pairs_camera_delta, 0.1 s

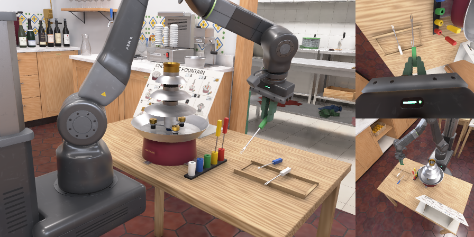R 267 -8 949, 1 83 56, -67 -41 62, 11. Base. Camera 1219, 3 -96 -29

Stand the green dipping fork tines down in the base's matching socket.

position x=-43 y=-20 z=-4 rotation rx=+7.0 ry=+2.6 rz=-5.0 grip=-10 | base forward=+0 left=+0 turn_left=+0.0
